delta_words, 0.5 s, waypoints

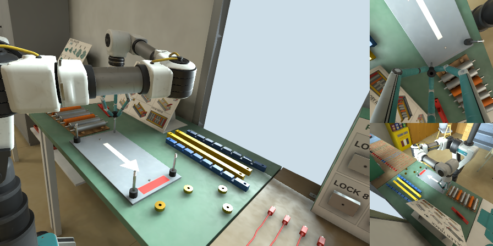R -246 351 839, 0 100 0, -97 0 24, 18, tips 0 -14 198, 12 8 199, -15 8 199. Base. Camera 453, 6 38 92, 99 -16 0

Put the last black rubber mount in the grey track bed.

R down 7 tipaway 0 close 15t500509497i486494495m516493494 B500500500
